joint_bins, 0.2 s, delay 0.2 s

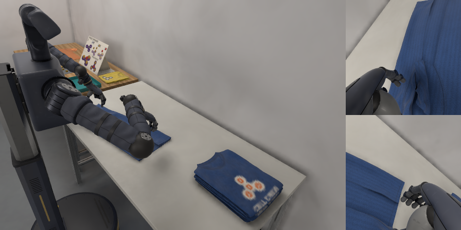R joints 56 51 -75 130 37 -82 69, 439 -148 139, -9 -1 -100, 99 13 -9, 57, tips 15 11 125, 21 83 125, 4 83 125, -12 83 122, -28 85 109. L joints 10 97 -45 136 55 -38 33, 314 314 110, -22 3 -98, -89 41 21, 79, tips 15 0 125, 24 -94 126, 6 -93 125, -10 -40 66, -21 -39 59. Torso joints 751. Base. Camera -37 -1074 876, 49 70 -52, 83 -55 5

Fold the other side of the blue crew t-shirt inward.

128 128 128 128 128 128 128 151 128 128 128 128 128 128 128 128 128 128 128 128 128 128 128 122 124 128 122 136 141 95 186 128 126 128 128 128 128 128 131 128 128 128 128 128 128 128 128 128 128 128
